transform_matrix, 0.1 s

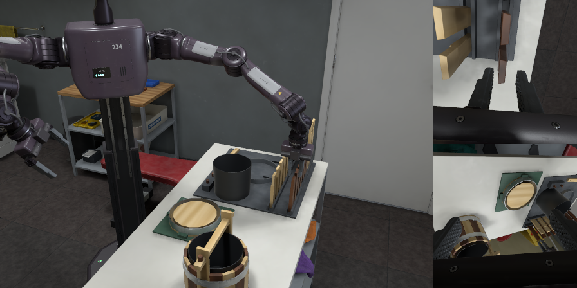R 538 -185 1216, -18 53 -82, -86 32 40, 110. L 492 620 1001, 0 0 -100, 61 79 0, 27. Base. Camera 1660 -6 1778, -86 24 -45, 27 96 -1
right matrix: -0.474 -0.861 -0.184 0.538 -0.784 0.317 0.535 -0.185 -0.402 0.398 -0.825 1.216; gripper: 0.110
left matrix: -0.789 0.615 -0.002 0.492 0.615 0.789 0.000 0.620 0.002 -0.001 -1.000 1.001; gripper: 0.027
base: 0.000 0.000 0.000

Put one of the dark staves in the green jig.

right matrix: -0.474 -0.861 -0.185 0.537 -0.784 0.317 0.534 -0.185 -0.402 0.398 -0.825 1.216
left matrix: -0.789 0.615 -0.002 0.492 0.615 0.789 0.000 0.619 0.002 -0.001 -1.000 0.994
